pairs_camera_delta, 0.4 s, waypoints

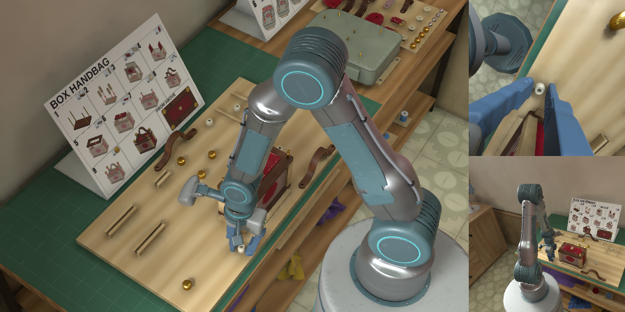R 5 211 1613, -4 63 77, -94 -29 19, 25. Camera 1404, 0 -65 -76

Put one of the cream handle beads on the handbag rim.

position x=+2 y=+5 z=+4 rotation rx=+0.0 ry=-0.1 rz=+0.1
